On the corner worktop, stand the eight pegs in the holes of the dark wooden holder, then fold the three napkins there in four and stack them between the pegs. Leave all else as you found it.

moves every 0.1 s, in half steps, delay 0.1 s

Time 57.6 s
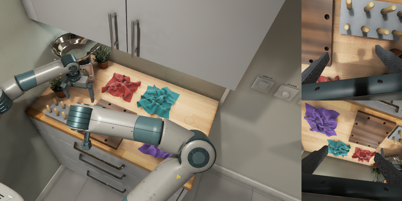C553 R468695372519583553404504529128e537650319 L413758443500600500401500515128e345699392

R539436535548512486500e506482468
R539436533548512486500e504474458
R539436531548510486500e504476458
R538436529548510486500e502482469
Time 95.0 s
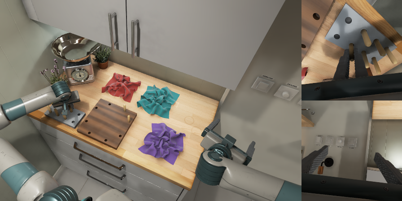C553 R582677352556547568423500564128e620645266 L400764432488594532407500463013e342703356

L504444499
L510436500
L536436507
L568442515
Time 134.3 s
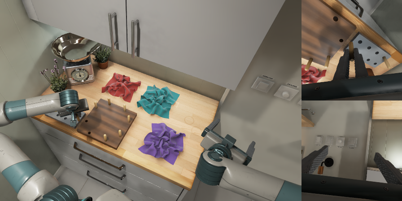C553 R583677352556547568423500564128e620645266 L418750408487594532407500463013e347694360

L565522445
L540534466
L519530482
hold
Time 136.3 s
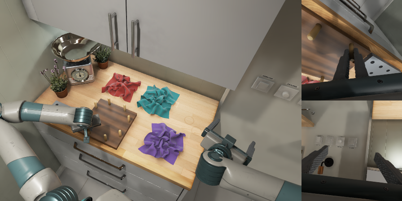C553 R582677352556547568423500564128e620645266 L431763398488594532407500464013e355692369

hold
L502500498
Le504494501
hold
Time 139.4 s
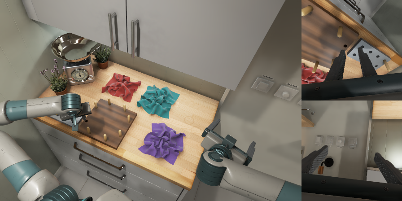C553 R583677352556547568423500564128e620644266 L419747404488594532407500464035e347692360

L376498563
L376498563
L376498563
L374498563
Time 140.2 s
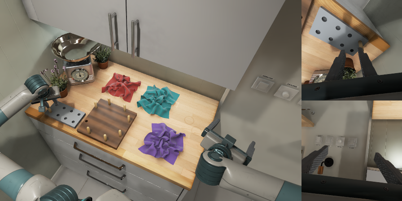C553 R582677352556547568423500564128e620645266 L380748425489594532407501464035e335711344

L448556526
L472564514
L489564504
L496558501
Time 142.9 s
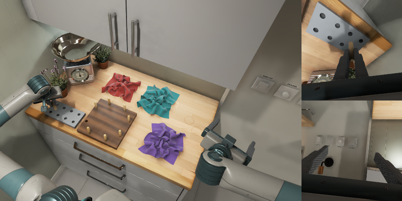C553 R582677352556547568423500564128e620645266 L384751426487594532407500464013e336709346

L639496460e547426562
L637498461
L631500462500500498500
L620506466
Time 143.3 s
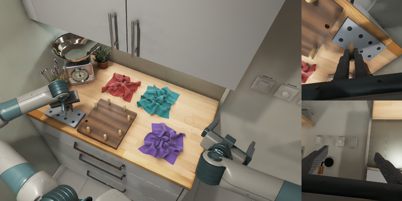C553 R582677352556547568423500564128e620644266 L406750421487594532407499464013e343699356

L589520474
L556532483
L526530489
hold
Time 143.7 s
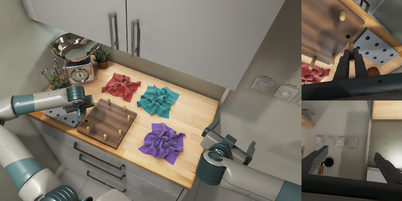C553 R583677352556547568423500564128e620644266 L422753416487594531407499464013e351692365

hold
hold
hold
L502510500
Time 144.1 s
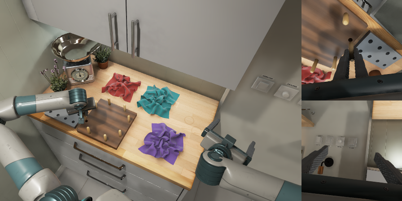C553 R582677352556547568423500564128e620644266 L423755416488594531407500464013e352692365

L504522499502500502500
L504526497
L504522497
L501514496
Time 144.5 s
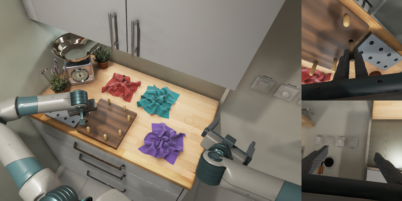C553 R583677352556547568423500564128e620644266 L424759416487594532407500464013e352693366

L502510498
L500510498
L500512498e502498502
L500514498
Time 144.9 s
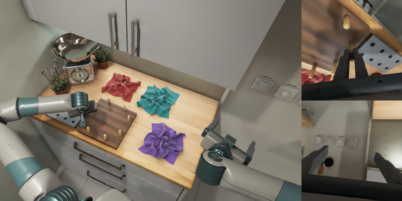C553 R583677352556547568423500564128e620644266 L424761416487594532407500464013e352694366

L502514498
L502514498
L502512498
L501510496
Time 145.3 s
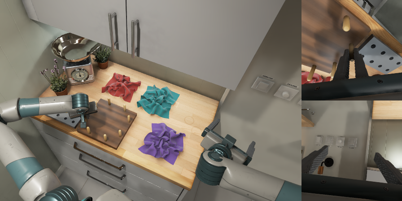C553 R583677352556547568423500564128e620645266 L424763416487594532407500464013e352694366

hold
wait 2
L502498498
hold
L502496498500500500522
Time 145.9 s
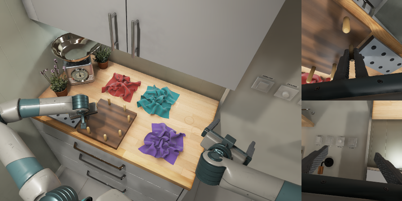C553 R582677352556547568423500564128e620645266 L423765416487594532407500464013e352694366

hold
hold
hold
hold
hold
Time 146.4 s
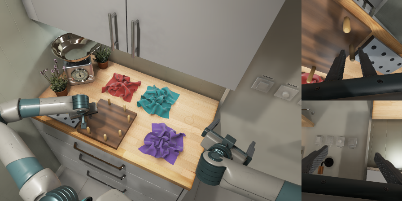C553 R583677352556547568423500564128e620645266 L424764416487594532407500464035e352694367

R497510496499506504497e491492508 L500478498
R493522497496512509491e483484516 L500456498
R487540496493520514500e472476532 L502432498
R483552497491526518492e461468538 L505418495500500498500
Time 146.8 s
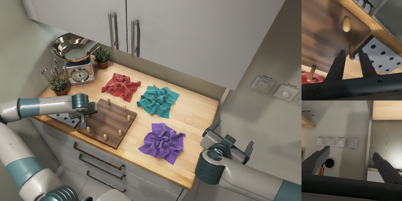C553 R582679352557549566424499565119e619644267 L424762416487594532407500464035e352694366

R479566496488532523500e451462542 L518418488498498498500
R477572496487536527493e445460543 L535424481496496499500
R475576497487538529500e449472553 L559442470493494497500
R475578497487538529492e459486561 L578462462491492496500
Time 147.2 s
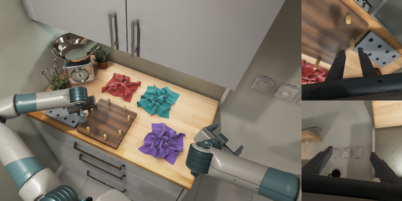C553 R579688352560558554436495577104e612638273 L426750415488594532407500463035e353689366

R475580497485538529500e468502567 L589480456491490494500
R473580497485538529493e475510568 L595490453489488494500
R471578496485538529500 L595496453489488494500
R469578496487538529492 L597498452489490494500
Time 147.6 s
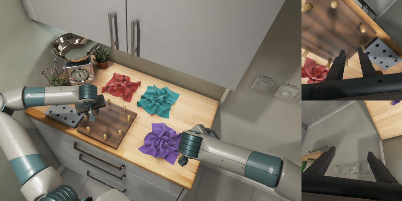C553 R575701352560571536454493589089e605636283 L438746409489596526409501459035e363680372

R469576496487538529500 L596498451491490494500e579458539
R467576498485538529493 L596498451491490494500e583460537
R465574499485538529500 L596498451491490494500e584462534
R464572501487538529494 L596498451489490494500e586468534
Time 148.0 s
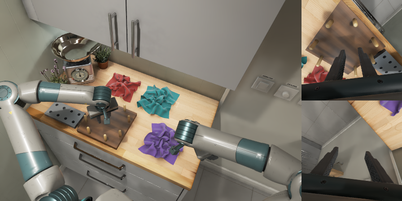C553 R570713352553582519475494597074e603640293 L453746402490597520412501453035e376673379

R462570503491538528500 L597498452488490492500e586472532
R460568506495540527495 L597496452488490492500
R460564506499540525500 L597496452488488492500
R459562508503542524495 L596498451489488494500
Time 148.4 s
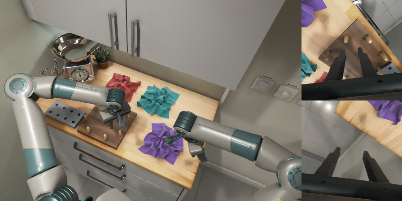C553 R564724353542591503497498600063e602645301 L468745395492599514415501448035e389668384

R460560512506542521500 L596504451491488494500e588486523
R460558512510544520495 L593510453491490494500e583488520
R458558514510544520500 L583522457490490492500
R454554515511544522495e503526524 L572532463491490494500
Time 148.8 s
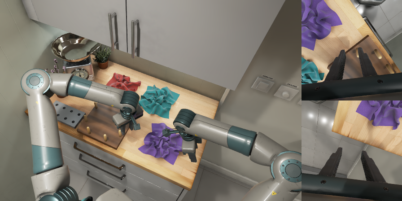C553 R558735355531595496521497598053e602651307 L483746387494600508418500443035e403665387

R452554517511544522500 L559544470493490493500
R453554519511544522496 L550552474495492495500
R453554519510544520500 L542558477495492493500
R453554519510544520495 L540560478495492495500
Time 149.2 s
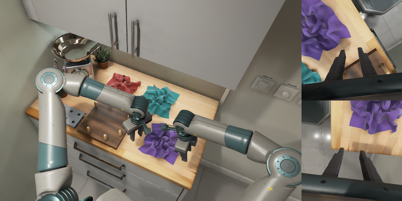C553 R551743358519598496544495590044e603654310 L494752382497600503421500438035e413667391

R455552519510544520500 L535556481495492495500
R456554517508544521497 L531550482495494495500
R464556515508538519500 L522532488497496496500
R470558512507530517500e507534517 L513518491
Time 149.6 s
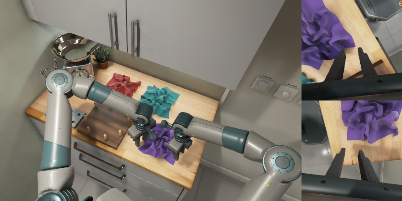C553 R543752361508600497565497576036e603659314 L500761380499600500424500435035e420672394

R479558508506520511500 Le506500501
R485556505
R492540502
R496522499
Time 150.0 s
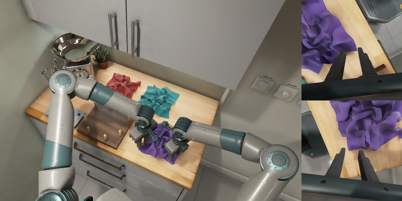C553 R539762363500600500575500566036e604664317 L501764379500600500425500434035e421673394

hold
hold
hold
hold
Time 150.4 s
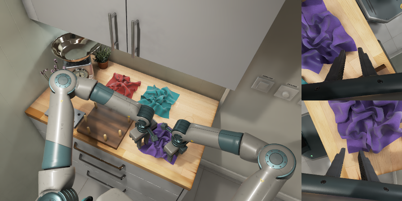C553 R539765363500600500575500566036e604665318 L501764379500600500425500434035e421672394

hold
hold
R502498498
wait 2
R502516498 L500516498
R502534498500500500497 L498534498
R502550498 L497552496500498500500
R500552500 L499554496
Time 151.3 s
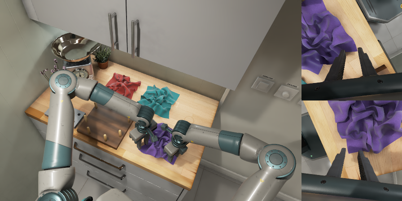C553 R539766363500600500575500566033e604667318 L501766379500600500425500434035e421674394

R500542498500500500500 L499546496
R500530498 L499532496
R499522496 L500522498502500500500
R500516498 L500516498
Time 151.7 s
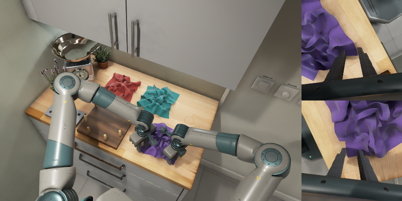C553 R539774363500600500575500566033e604671321 L501774379500600499425500434035e423678396

R500512498 L500512498
hold
hold
hold
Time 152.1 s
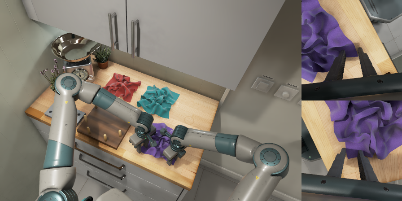C553 R539776363500600500575500566033e604672322 L501776379500600500425501434035e423679397

R500502498500500500494 L500502498498500500493
hold
hold
hold
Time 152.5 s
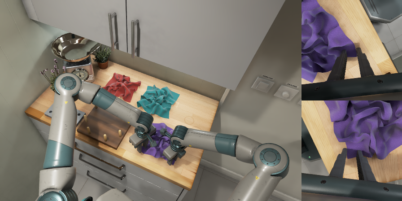C553 R539776363500600500575500566027e604672322 L501776379501600500425501434028e423680397

R500502498500500500494 L500502498500500502493
hold
R500502498498500500494 L500502498500500502494
hold
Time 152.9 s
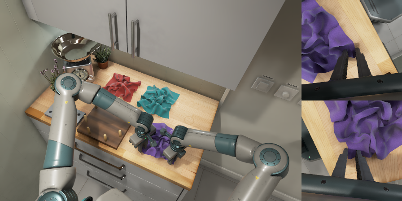C553 R539776363500600500575500566021e604672322 L501776379500600501425501434021e423680397

hold
R500504498500500500500
hold
R500504498500500500493 L497502496498500500494
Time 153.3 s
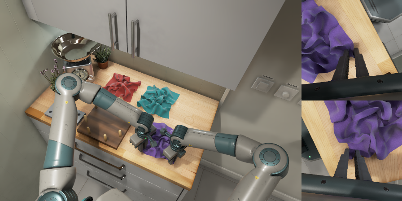C553 R539776363500600500575500566016e604672322 L501776379500600501425501434015e424679397

hold
hold
hold
R502504498500500500495 L500502498500500500495
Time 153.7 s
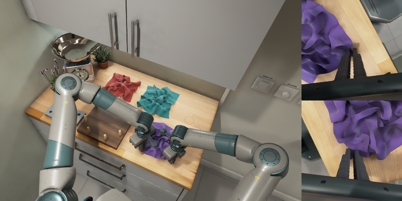C553 R539776363500600500575500566009e604672322 L501776379500600500425501434008e423680397

R502504498500500500495
hold
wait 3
R505486493 L496486499498498500500
R510470488 L490470500e488480492
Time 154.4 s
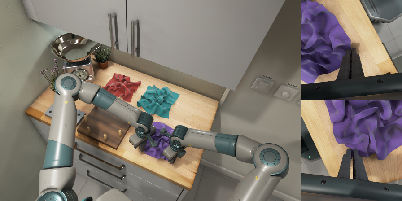C553 R539776363500600500575500566006e604672322 L501776379501600501425501434002e423680397

R513454483500498500500 L488452500500496500500
R514446479e512468469 L485440497500494500500
R513436475500494500500 L484434491500492502500
R513430471500494500500 L482428489500490502500
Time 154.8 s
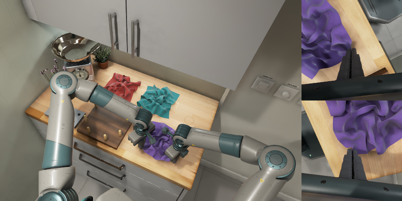C553 R541769361500600500574500567002e606669318 L499769379501600500427501432002e420676395

R511418465500490500500 L478416482500488500500
R510406459500488500500 L473404475500484500500
R509394451500486500500 L471394467500482500500e463440467
R508388446500484500500 L468390461500482502500e462436463
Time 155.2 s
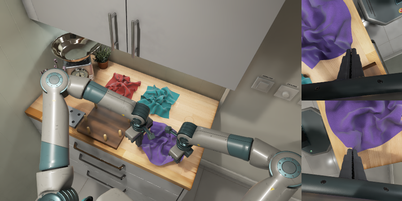C553 R543757356500600500571500571002e609662311 L496756376501600500432501427002e415669392

R504392438498484500500 L464394454500480502500e464438460
R500404429498484500500 L460408443498480502500e462446461
R490432416498488498500 L456434429498484500500e462456465
R481460406 L452464420e466468470
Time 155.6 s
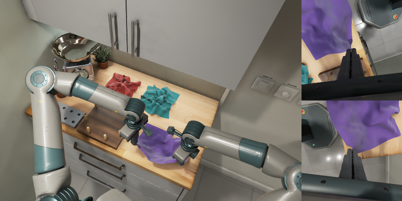C553 R544740346500600501565500576002e612655300 L490740369500600501440501420002e409659385

R472492401 L452494412
R469512402498498500500e497480476 L454514411
R471522414 L460522420
R476522429 L467522435
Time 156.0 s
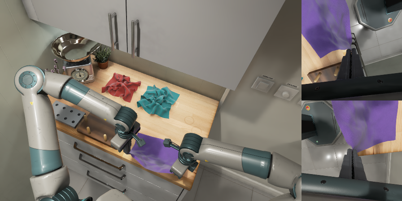C553 R540738332501600500563499578002e612650293 L483738356500600501442501419002e404654381

R483514454 L477514458
hold
hold
hold
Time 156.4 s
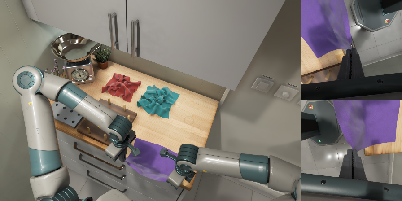C553 R537741325500600500562500578002e611648292 L479741349500600500442500419002e403653380

hold
R509496513 L507496515
R518494529 L512492532502498500500
R528492550 L519492553e502510508
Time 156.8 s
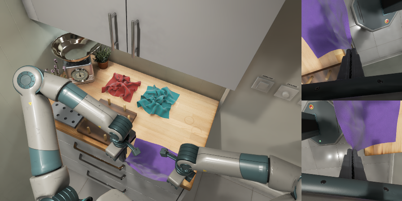C553 R538740325500600500562500578002e611648292 L480741350500600500442500419002e403654380

R535492564 L523492567500496500500
R539494572 L524496573500496502500
R539500574502500500500e511524512 L527502574
R539508574 L527510574
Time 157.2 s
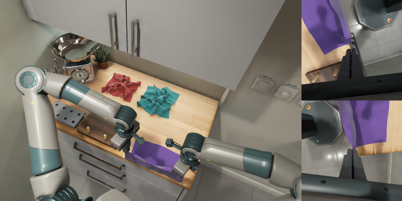C553 R543740335500600499562501578002e614652294 L483740361500600499444499417002e403656382

R537516572 L528518572502498500500
R534526571 L528528570e520526520
R532534569 L528534568
R529542566 L527540564
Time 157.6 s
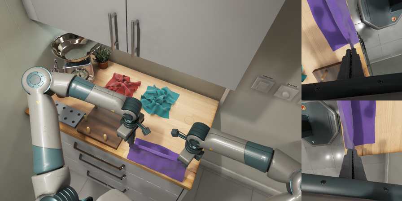C553 R549742347500600499563501578002e615656297 L488743372499600499444499417002e405660385

R528546562 L526544558
R525552554e501536535 L522550551
R521554547e500534533 L519554545
R518558537e500534531 L516558538
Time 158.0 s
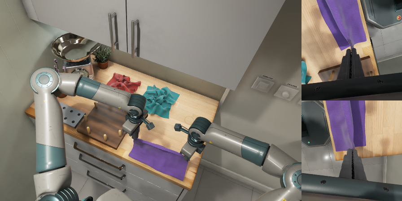C553 R553750357500600499562501578002e615662302 L492750382499600499444499417002e409665389

R514562530 L514560532
R513564526 L511560526
R511564522 L510560520
R510560518 L508558519
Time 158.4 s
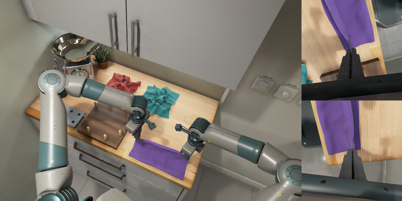C553 R556760362500600500562500578002e616667307 L494760387499600500444500417002e412670392

R507552515 L507552515
R504536509 L504536509
hold
hold
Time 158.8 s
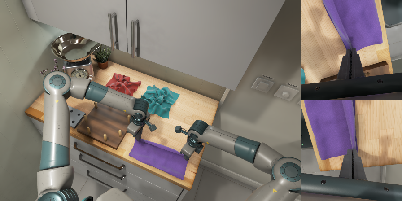C553 R557768365500600500562500578002e616673310 L496768390500600500444500417002e414676394

hold
hold
R495482487 L493482485e497486494
R489466474 L488466472e492478489
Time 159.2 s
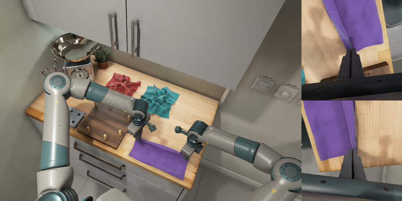C553 R557768365500600500562500578002e616673310 L496768390500600500444500417002e414676395

R481446457 L481446457e482464483
R477436447 L477436445e478462480
R474430442 L474430442e475458476
R472430440500502500500e495452466 L474430440
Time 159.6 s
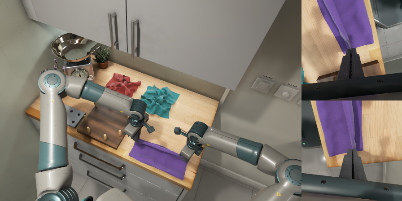C553 R554761359500600500562500578002e616669307 L493761384500600501444501417002e412671392

R472434438e495452466 L472434438
R471436434e493454467 L470440432
R468444429e496458468 L469446427
R467450425e496462468 L467452423
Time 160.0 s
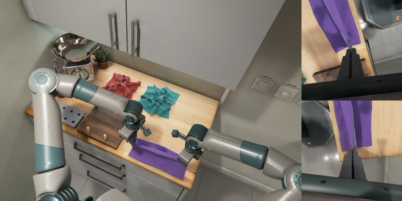C553 R550750350500600501563499578002e616661301 L489750374500600501444501417002e408664388

R466458419e494464471 L466458421500500500500
R466464419e495466473 L466464419
R469470425e493470477 L467470427
R473476436e494476481 L473474436
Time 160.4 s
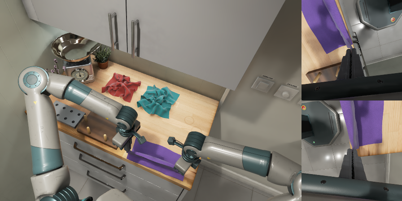C553 R544744337500600501563499577002e615654296 L483744362500600501444501417002e404658384

R481484457 L481482457
hold
hold
hold
